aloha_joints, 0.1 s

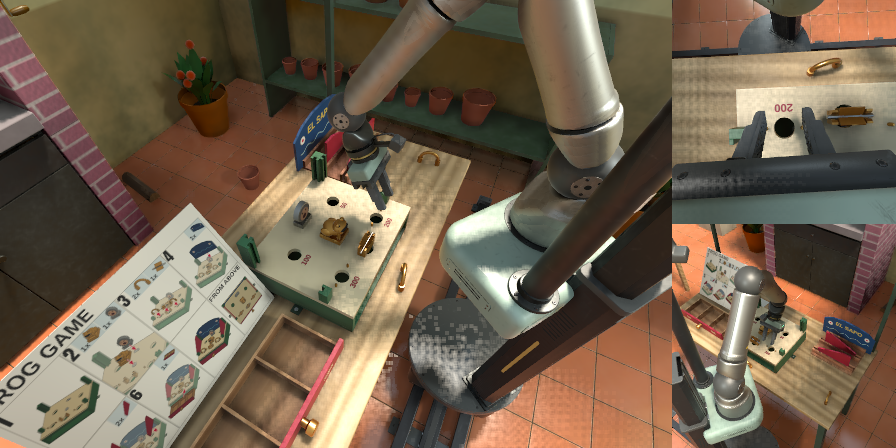R joints -44 29 3 118 4 60 8, 267 265 161, -36 -27 -89, -60 80 0, 38. Torso joints 541. Base. Camera -174 614 752, 56 -28 -78, -46 -89 -1
[-0.765, 0.501, 0.057, 2.053, 0.064, 1.047, 0.131, 0.34, 0.541, 0.000, 0.000, 0.000]

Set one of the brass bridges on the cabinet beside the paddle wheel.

[-0.656, 0.467, 0.008, 2.106, -0.008, 1.010, 0.001, 0.34, 0.541, 0.000, 0.000, 0.000]
